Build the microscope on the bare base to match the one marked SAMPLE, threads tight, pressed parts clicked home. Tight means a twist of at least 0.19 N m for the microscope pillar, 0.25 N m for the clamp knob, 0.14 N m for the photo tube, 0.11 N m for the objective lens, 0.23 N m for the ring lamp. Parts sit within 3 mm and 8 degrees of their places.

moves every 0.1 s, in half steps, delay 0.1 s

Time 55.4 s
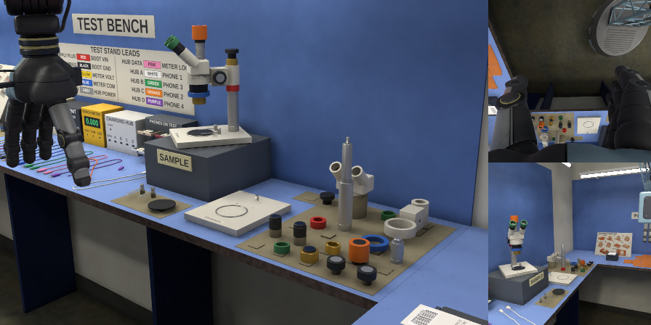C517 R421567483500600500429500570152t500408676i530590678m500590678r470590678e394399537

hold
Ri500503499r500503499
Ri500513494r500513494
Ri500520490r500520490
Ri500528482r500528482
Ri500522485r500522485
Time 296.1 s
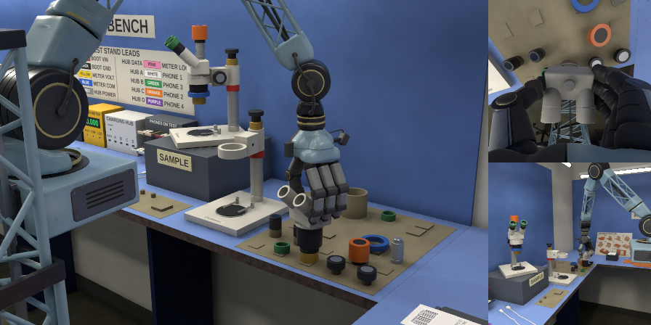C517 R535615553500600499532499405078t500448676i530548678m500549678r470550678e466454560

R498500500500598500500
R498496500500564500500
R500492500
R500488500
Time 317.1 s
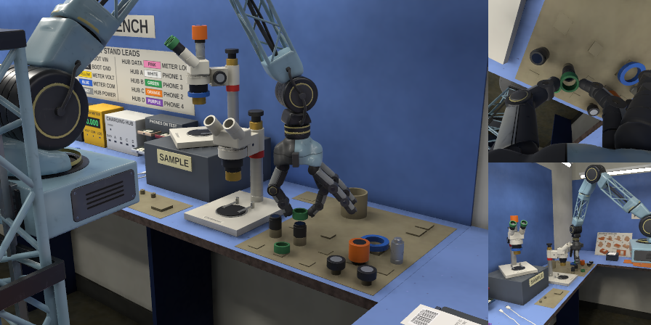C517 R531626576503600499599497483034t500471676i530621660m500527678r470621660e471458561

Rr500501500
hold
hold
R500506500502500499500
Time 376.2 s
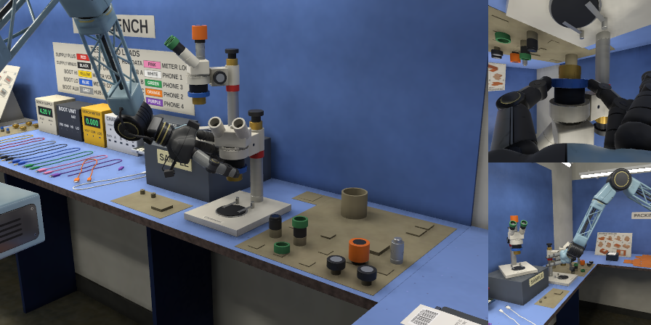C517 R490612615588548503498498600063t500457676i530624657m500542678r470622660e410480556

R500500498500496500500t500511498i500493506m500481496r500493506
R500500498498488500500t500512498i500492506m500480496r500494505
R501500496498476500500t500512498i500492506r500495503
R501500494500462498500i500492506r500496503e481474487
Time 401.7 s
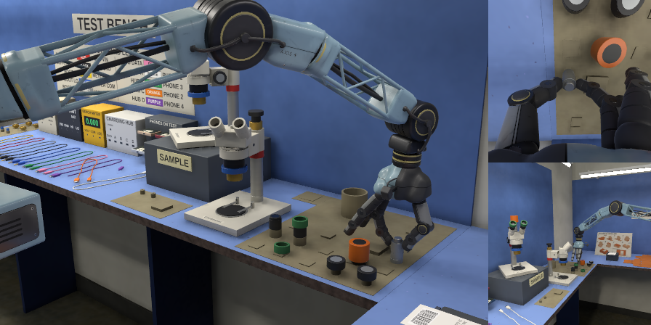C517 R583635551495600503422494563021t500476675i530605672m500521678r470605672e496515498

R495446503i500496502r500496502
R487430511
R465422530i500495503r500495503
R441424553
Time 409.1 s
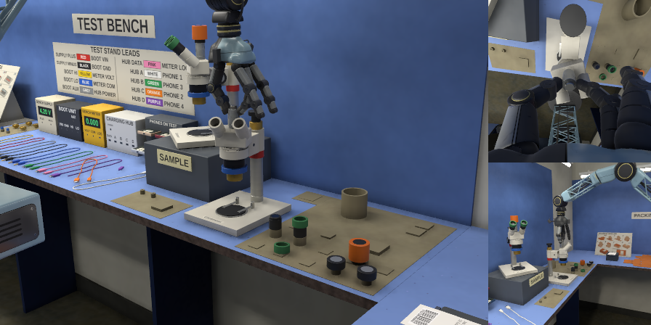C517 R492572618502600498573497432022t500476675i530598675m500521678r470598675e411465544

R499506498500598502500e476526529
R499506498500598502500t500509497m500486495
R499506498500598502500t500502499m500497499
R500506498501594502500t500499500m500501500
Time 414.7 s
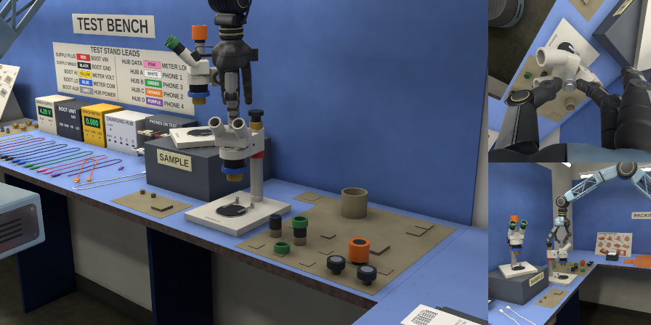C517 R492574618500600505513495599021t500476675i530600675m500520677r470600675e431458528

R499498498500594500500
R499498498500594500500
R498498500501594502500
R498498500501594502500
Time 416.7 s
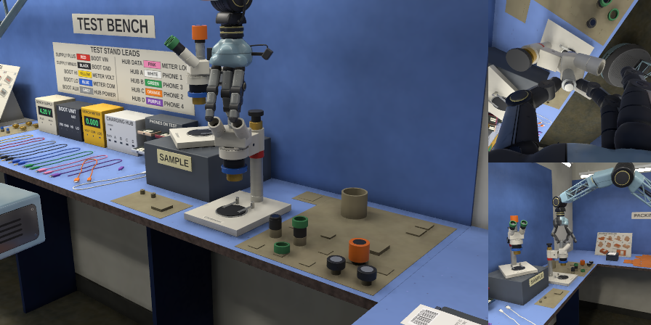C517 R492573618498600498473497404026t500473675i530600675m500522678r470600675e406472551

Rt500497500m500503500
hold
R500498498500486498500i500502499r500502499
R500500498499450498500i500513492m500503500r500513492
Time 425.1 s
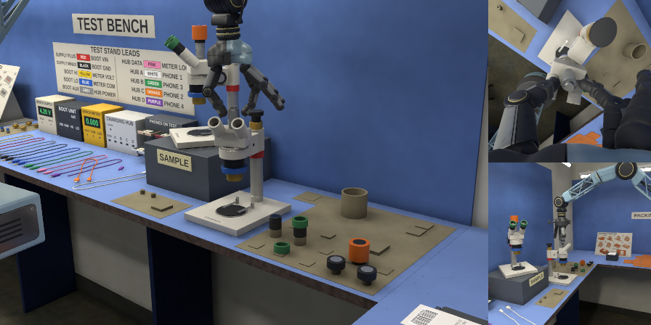C517 R492574618504600500600496504034t500470675i530621660m500528678r470618662e416461539

R498498500500406498500m500500501r500505496
R500500500499406498500
R502500499498406500500
R502500500500406500500i500501500
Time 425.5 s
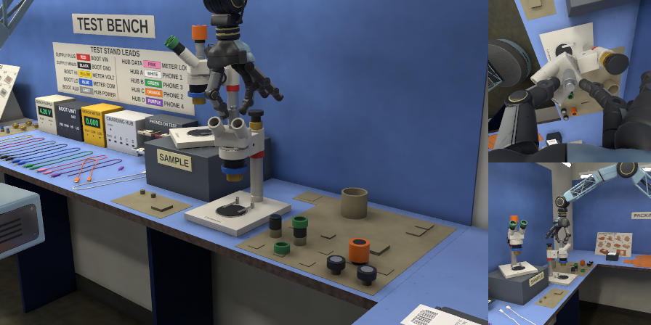C517 R492574618504600503575495566035t500470676i530624657m500528678r470625657e422459533

R500498500500408500500
R500500500500408498500
R500500502499406498500e529500483
R500500500498406500500
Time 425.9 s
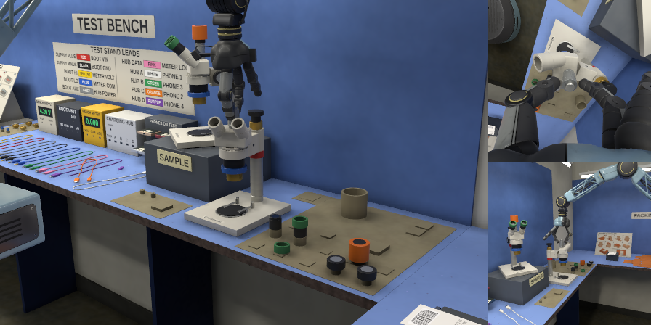C517 R492574618501600505519495598035t500470676i530625657m500528678r470625657e429457528

R500500500498406500500
R500500500500406500500
R500500500500406500500
R500500500500406500500
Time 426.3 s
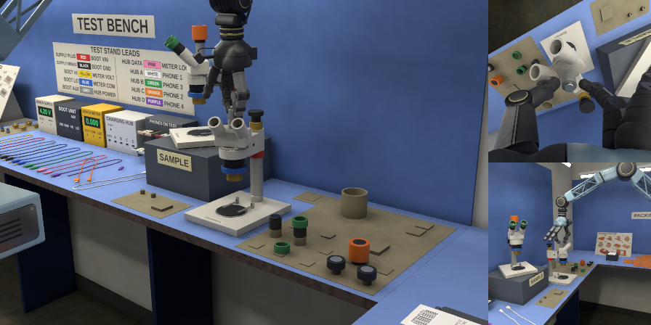C517 R492574618498600504453495588035t500470676i530625657m500528678r470625657e436458525

R500500500499406498500t500504500m500497500
R500500500499406498500t500506500m500494500
R498500500498404500500t500506500
R500500500500402500500t500506500m500494500
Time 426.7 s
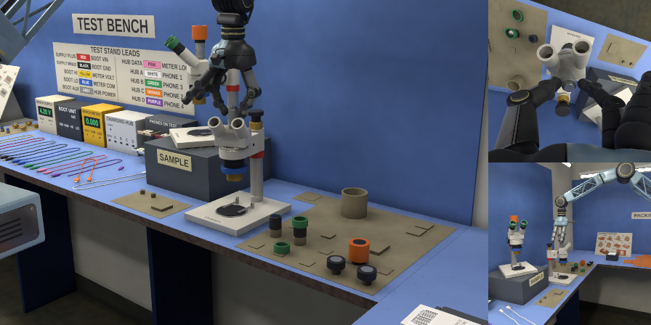C517 R491574618496600502408496539028t500473676i530625657m500524679r470625657e443460522

R500500502500402500500t500504498m500495498r500499500
R498500501500414500500t500511496i500497503m500484494r500496503
R498500501500450500500t500517493i500493506m500474488r500493506
R498498500500482500500t500520492i500492507m500471487r500492506
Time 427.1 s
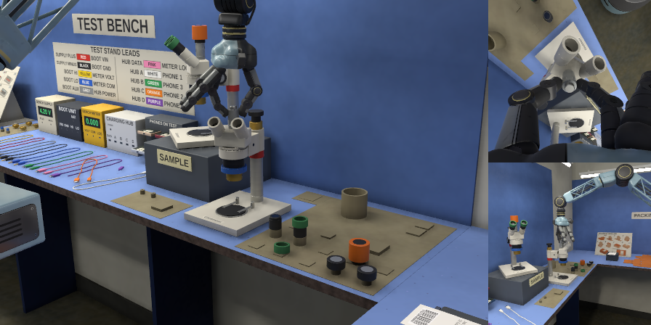C517 R491574618495600500403495476023t500475676i530623658m500521678r470622659e450463519

R498498500t500521492i500492506m500471487r500492506
Ri500492506r500492506
Ri500492506r500492505
Ri500492505r500492505
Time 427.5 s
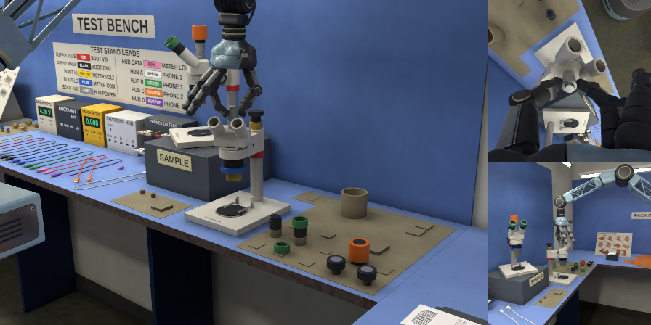C517 R491574618495600500404495473021t500476676i530613666m500521678r470613666e450464519

Ri500493505r500492505
R499496498i500496502r500492505
Ri500496502r500492505
Ri500500499r500491504
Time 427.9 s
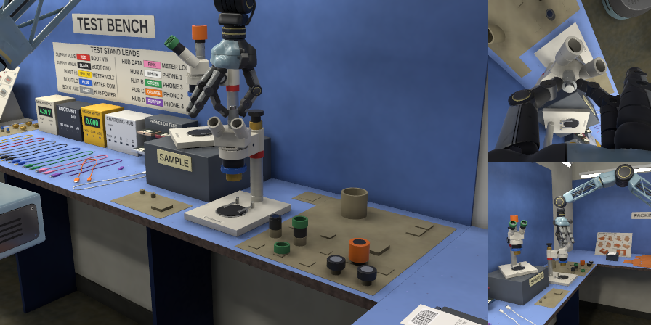C517 R491574618495600500404495474021t500476676i530603673m500521678r470602673e450463519

hold
R500496500500502500500
R500496500500528500500
R500496500500566500500e474488512
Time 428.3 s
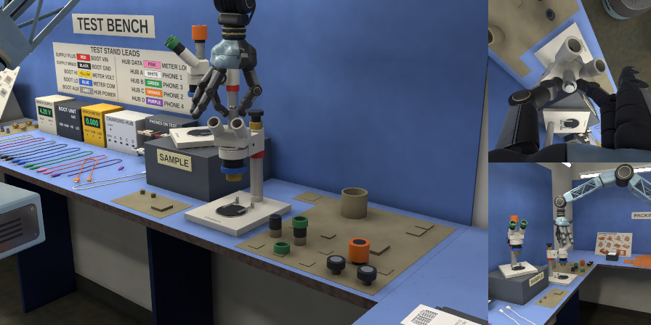C517 R491574618495600500403495475021t500476676i530601674m500521678r470595675e450463519

R500496498500590500500
R500496498502598500500
R500496498501598502500
R500496498501598502500m500471487r500499501
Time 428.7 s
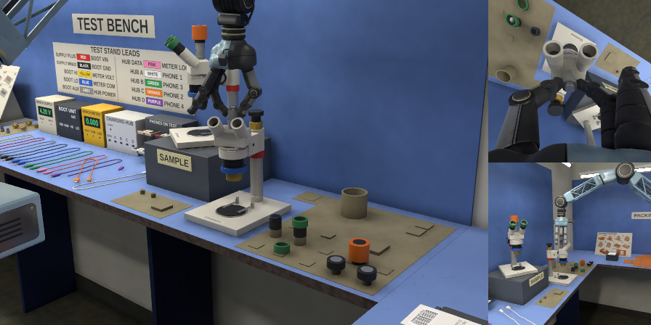C517 R491574618496600502407495537021t500476676i530601674m500521678r470595675e445461521

R500496500500596502500
R500496498500594500500
R500496500500594500500
R500496498502594500500
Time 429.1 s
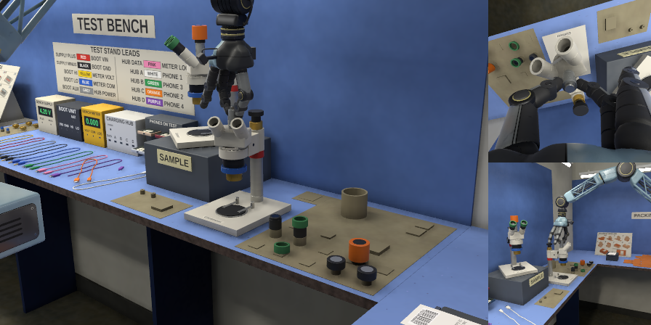C517 R492574618498600504451495587021t500477676i530601674m500521678r470595676e438459524

R500496498502594500500
R500496498501594502500
R500498498500594502500
R500498498500594502500
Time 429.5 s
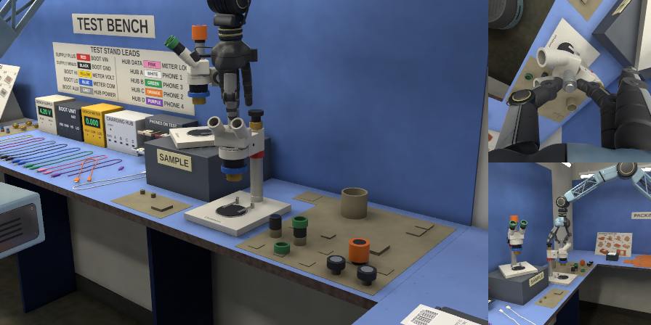C517 R492574618500600505516495599021t500477676i530601674m500521678r470594676e432457527

R500496498500594500500e458502527
R500496498500594500500
R499498498500594500500
R499498498501594502500
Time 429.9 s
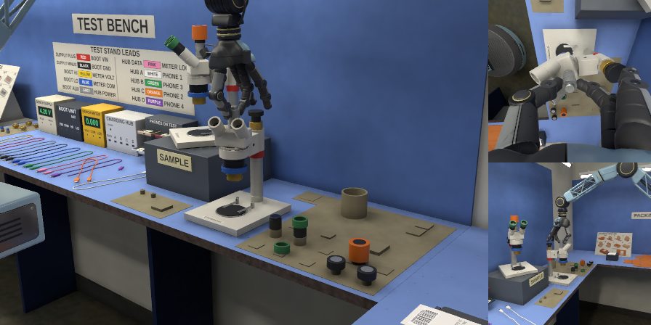C517 R492574618503600503574496567021t500477676i530601674m500521678r470594676e424458532

R499498498501594502500
R500498498500594502500
R499498498500594500500
R498498500500594500500
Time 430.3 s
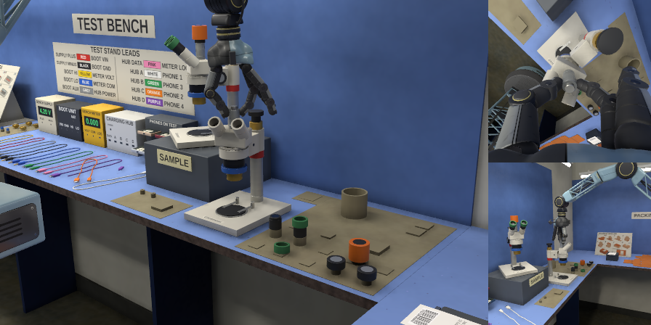C517 R492574618503600501600497506021t500477676i530601674m500521678r470594676e418460537

R499498498500594502500
R500498498500594502500
R500498500500590500500
R498498500500560500500
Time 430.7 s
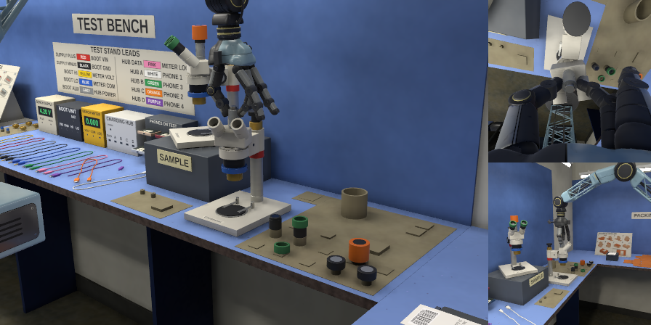C517 R492574618503600498577496437021t500477676i530601674m500521678r470594676e412465544

hold
R500498498500504500500
hold
hold
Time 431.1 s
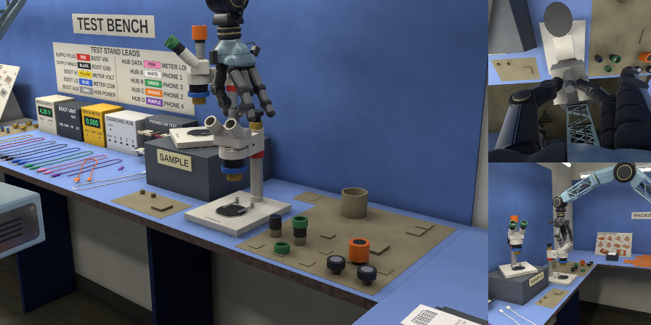C517 R492574618503600497570496428021t500477676i530601674m500521678r470594676e411465544

R498498500502516500500
R498498500502532500500
R498498500500528502500
hold
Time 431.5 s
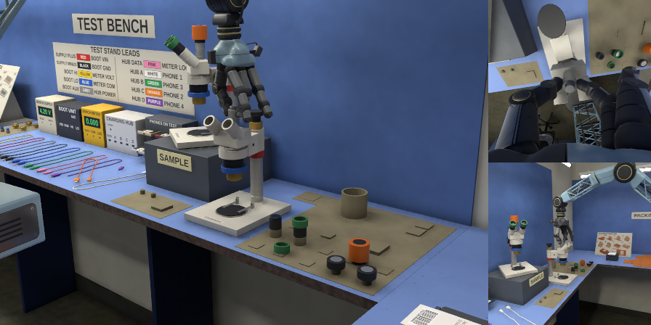C517 R492574618502600498560497420021t500477676i530601674m500521678r470594676e411466545

R500498498500502500500
hold
hold
hold
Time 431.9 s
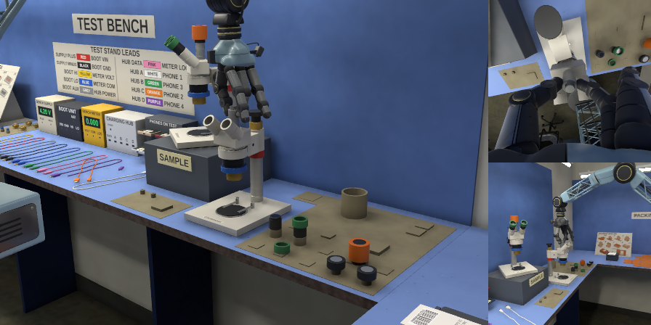C517 R492574618502600497558497418021t500477676i530601674m500521678r470594676e410466545

R498498500500518500500e492508508
R498498500500532500500
R498498500500526502500
hold
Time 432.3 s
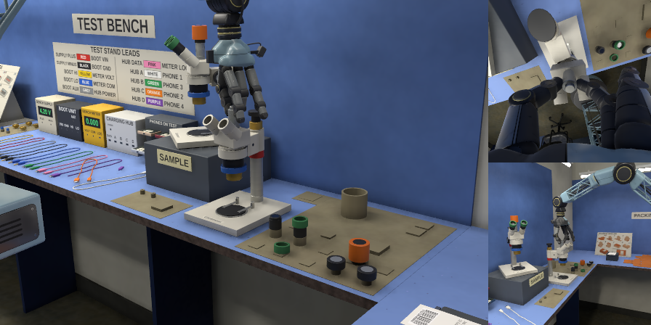C517 R492574618502600497546496411021t500477676i530601674m500521678r470594676e409468547

hold
hold
R498498500500518500500
R498498500502532500500
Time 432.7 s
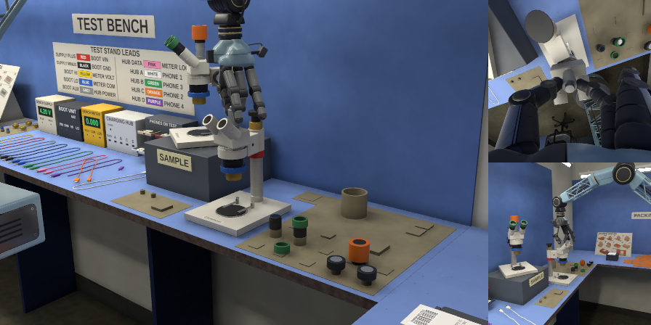C517 R492574618501600497541497409021t500477676i530601674m500521678r470594676e409468547

R498498500502528500500
R500498498500512500500
R500498498
hold
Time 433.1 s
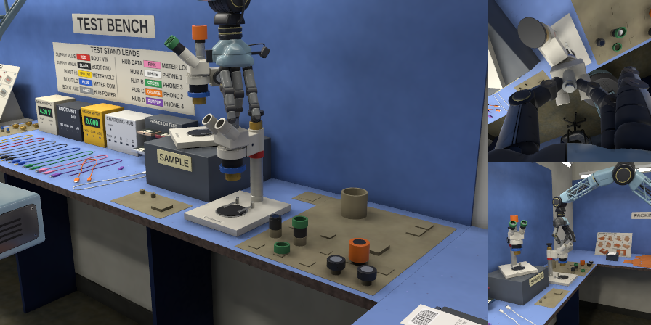C517 R492574618500600497530497405021t500477676i530601674m500521678r470594676e408469548

R499498498500504500500
R500498498500518500500
R500498498500532500500
R500498498500526500500
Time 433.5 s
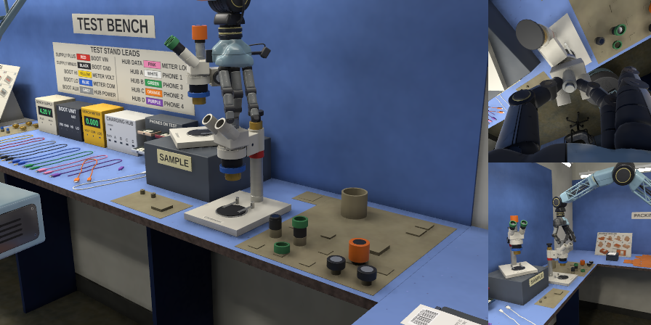C517 R492574618500600497520497402021t500477676i530601674m500521678r470594676e408470549

hold
hold
R499498498500518500500
R498498500502534500500
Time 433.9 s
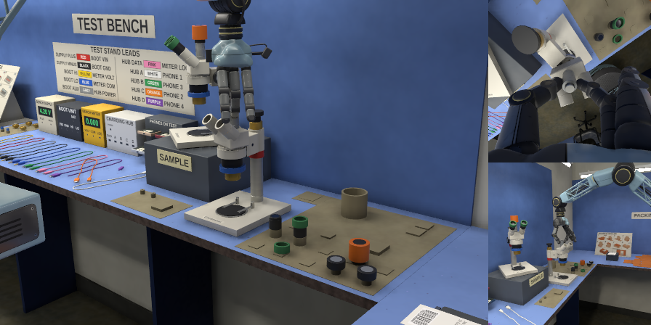C517 R492574618500600497512497401021t500476676i530601674m500521678r470594676e407470549

R498498500500528500500
R500498498500512500500
hold
hold
